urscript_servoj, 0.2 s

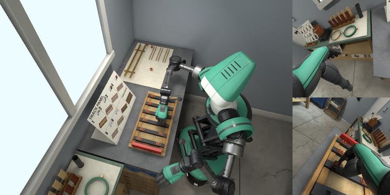R joints 93 52 -76 123 86 -52 6, 452 -5 866, -2 17 -99, 42 90 14, 3, tips 16 34 124, 16 59 125, 7 44 65, -10 42 59, -21 41 53. L joints 65 56 -2 111 56 -113 25, 515 386 1026, 1 -1 -100, -99 -17 -1, 96, tips 15 12 123, 21 -106 124, 4 -106 125, -13 -107 122, -28 -104 102. Torso joints 135. Base. Camera 662 646 2046, -8 -60 -80, -99 14 0
servoj([1.6254, 0.9069, -1.3255, 2.1545, 1.4998, -0.9081, 0.1100]) # right
rq_move(247) # right
set_thumb([0.016, 0.034, 0.124]) # right
set_index([0.016, 0.059, 0.125]) # right
set_middle([0.007, 0.044, 0.065]) # right
set_ring([-0.010, 0.042, 0.059]) # right
set_little([-0.021, 0.041, 0.053]) # right
servoj([1.1327, 0.9771, -0.0273, 1.9335, 0.9695, -1.9749, 0.4413]) # left
rq_move(0) # left
set_thumb([0.015, 0.012, 0.123]) # left
set_index([0.021, -0.106, 0.124]) # left
set_middle([0.004, -0.106, 0.125]) # left
set_ring([-0.013, -0.107, 0.122]) # left
set_little([-0.028, -0.104, 0.102]) # left
set_torso([0.135])
set_base([0.000, 0.000, 0.0000])

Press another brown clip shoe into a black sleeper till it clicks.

servoj([1.6136, 0.9093, -1.3374, 2.1592, 1.4731, -0.9000, 0.0985]) # right
rq_move(255) # right
set_thumb([0.017, 0.038, 0.123]) # right
set_index([0.016, 0.054, 0.124]) # right
set_little([-0.021, 0.041, 0.052]) # right
set_base([0.000, 0.000, -0.0001])
